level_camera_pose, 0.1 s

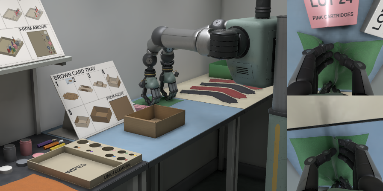R 124 631 2425, 0 100 1, 79 1 -61, 1, tips 0 -5 138, 23 12 144, 0 14 144, -23 13 144. L 28 631 2295, 0 100 -1, -79 1 61, 1, tips 0 6 138, 23 -12 144, 0 -13 144, -23 -10 143. Base. Camera 646, 0 25 97, 100 1 0
R531658856500600501579501439001t500500500i500500500m500500500r500500500 L507658824500600499421501561001t500500500i500500500m500500500r500500500 B500500500

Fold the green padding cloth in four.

R531658856500600501579501439026t500481507i500511503m500510503r500511503 L507658824500600499421501561025t500518506i500489503m500491503r500488503
